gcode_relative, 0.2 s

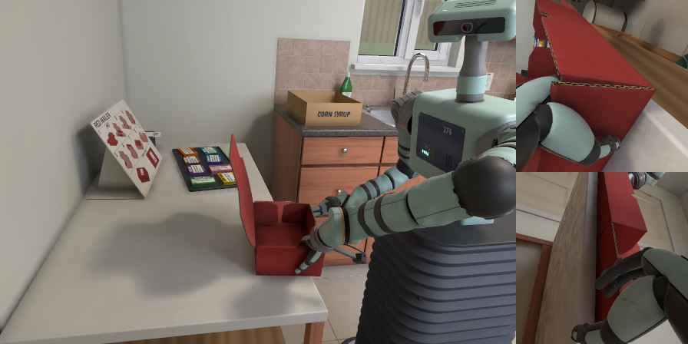R 365 -273 757, 96 -10 -25, 22 84 50, 44, tips 13 11 104, 18 68 105, 3 68 105. L 496 110 820, 45 2 -90, 6 100 5, 4, tips 11 -30 103, 17 -46 103, 4 -47 104. Base. Camera 748 828 1359, -18 -91 -36, -98 18 5

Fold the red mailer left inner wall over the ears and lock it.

T1 G91 G1 X24.7 Y-6.2 Z5.7 A0.3 B1.6 C0.2 S49.8
T1 M100 (thumb) 0.0 -3.8 0.0
T1 M100 (index) -0.2 3.6 0.0
T1 M100 (middle) 0.0 4.0 0.0
T2 G91 G1 X0.0 Y0.0 Z0.0 A0.0 B0.0 C0.0 S0.0
